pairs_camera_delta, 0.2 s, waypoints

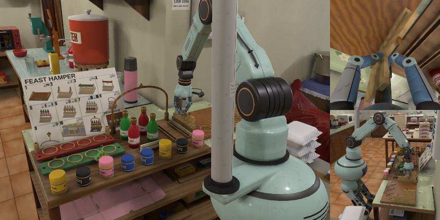R 85 10 1404, -5 90 42, -85 19 -50, 2, tips 0 -13 146, 5 5 144, -4 5 145. Base. Camera 634, 3 -92 -40

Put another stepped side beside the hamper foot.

position x=+0 y=+2 z=+1 rotation rx=-0.1 ry=+0.0 rz=+0.0 grip=+16 thumb thumb_x=+0 thumb_y=+17 thumb_z=-9 index index_x=-18 index_y=-11 index_z=-14 middle middle_x=+19 middle_y=-12 middle_z=-16 | base forward=+0 left=+0 turn_left=+0.0
